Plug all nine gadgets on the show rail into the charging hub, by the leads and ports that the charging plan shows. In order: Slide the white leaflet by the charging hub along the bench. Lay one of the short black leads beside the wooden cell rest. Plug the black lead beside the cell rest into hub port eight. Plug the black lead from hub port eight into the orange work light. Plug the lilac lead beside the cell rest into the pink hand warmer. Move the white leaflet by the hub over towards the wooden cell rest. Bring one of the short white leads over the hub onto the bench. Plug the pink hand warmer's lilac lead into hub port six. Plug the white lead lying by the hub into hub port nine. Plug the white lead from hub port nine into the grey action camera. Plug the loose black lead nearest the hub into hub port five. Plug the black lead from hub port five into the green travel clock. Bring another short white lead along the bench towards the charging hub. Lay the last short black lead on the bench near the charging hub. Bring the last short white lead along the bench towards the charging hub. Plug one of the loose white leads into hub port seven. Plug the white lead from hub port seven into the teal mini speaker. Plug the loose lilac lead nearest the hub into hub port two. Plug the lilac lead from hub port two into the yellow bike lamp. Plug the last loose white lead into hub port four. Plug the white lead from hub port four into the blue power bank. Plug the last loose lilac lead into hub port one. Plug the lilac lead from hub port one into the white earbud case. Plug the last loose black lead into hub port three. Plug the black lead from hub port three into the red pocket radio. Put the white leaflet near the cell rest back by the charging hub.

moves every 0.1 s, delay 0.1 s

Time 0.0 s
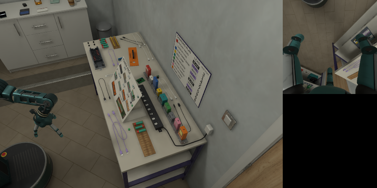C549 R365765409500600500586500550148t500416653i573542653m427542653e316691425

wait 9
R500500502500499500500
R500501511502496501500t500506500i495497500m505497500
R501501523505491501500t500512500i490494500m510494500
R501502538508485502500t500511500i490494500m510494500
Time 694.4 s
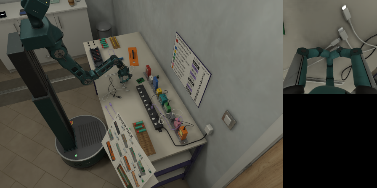C549 R462817556495598483404491475000t500491635i506504631m492505635e394777528

R500480500t500511493m515492488
R500480500
R500483500m515491487
R500489500t500512492i489494492
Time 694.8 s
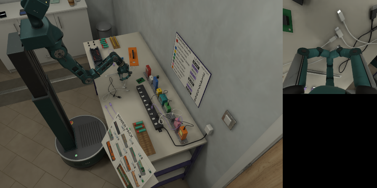C549 R462809556495598483404491475000t500491636i506503633m492505636e395776529

R500494500t500512491m516491486
hold
hold
hold
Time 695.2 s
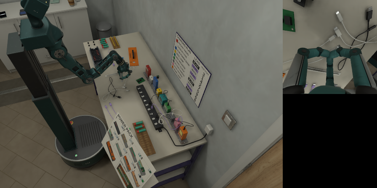C549 R462807556495598483404491475000t500491636i506503633m492505637e396775530

Ri497498503
Ri505503507
Ri506503507
Ri509505508
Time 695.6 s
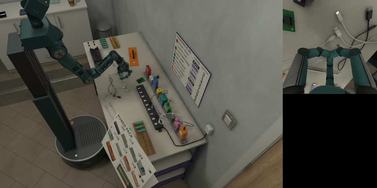C549 R462807556495598483404491475000t500492637i506504635m492505637e396775530

Rt500512490i511507508
Ri512507508
Ri512507507
hold
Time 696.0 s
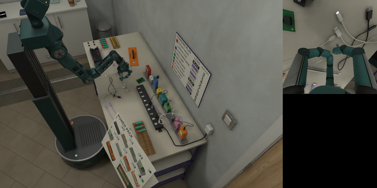C549 R462807556495598483404491475008t500492637i517510643m492504637e396775530

Ri496498503
Ri493496502
Ri493496502
Ri493496501
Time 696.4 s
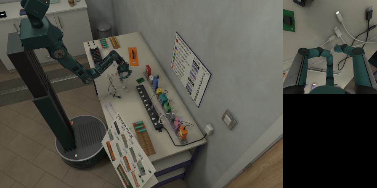C549 R462807556495598483404491475009t500492637i519511648m492504637e396775530

Ri493496501
Ri492496501
Ri492496501
Ri492496500
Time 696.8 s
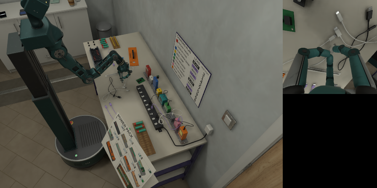C549 R462807556495598483404491475006t500492637i515509651m492504637e396775530

Ri492496500
Ri492496500
Ri492495499
Ri493496497
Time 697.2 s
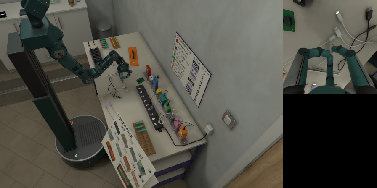C549 R462807556495598483404491475004t500492637i512507654m492504637e396775530

hold
hold
hold
hold
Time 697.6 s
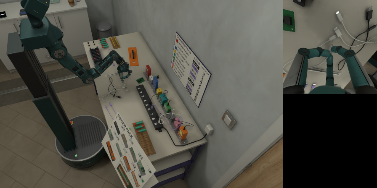C549 R462807556495598483404491475003t500492637i511506654m492504637e396775530

hold
hold
hold
hold
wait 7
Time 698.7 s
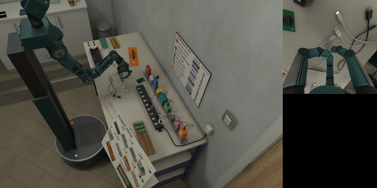C549 R462807556495598483404491475003t500492636i511506654m492504637e396775530

hold
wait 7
R500499502501500500500
R501498504
R502495506502499499500
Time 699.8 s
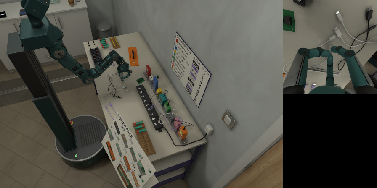C549 R462807556495598483404491475003t500492636i511506654m492504637e396775530

R503492509504499499500
R504489512505498499500
R505486515506498498500
R505482517508498498500
